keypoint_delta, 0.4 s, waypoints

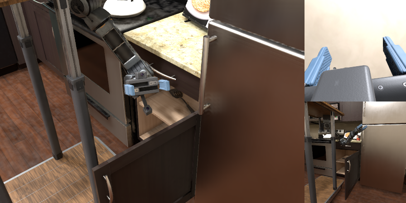R -21 515 771, 27 -48 -84, -96 -5 -28, 94. Camera 1518, -2 59 81, 100 3 0

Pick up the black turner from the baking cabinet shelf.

R479551574568592559615519497
